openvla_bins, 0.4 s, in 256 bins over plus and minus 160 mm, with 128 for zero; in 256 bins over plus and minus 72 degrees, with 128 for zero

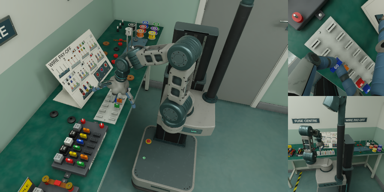R -159 14 1065, -30 63 72, 25 -68 69, 1, tips 0 -10 155, 113 0 147, 0 10 156, -112 0 147. Base. Camera 869, 5 -71 -70

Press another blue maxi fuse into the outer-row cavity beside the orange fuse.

101 186 67 129 127 128 0 128 128 128 123 128 131 128 128 128 135 128 132 128 128 128
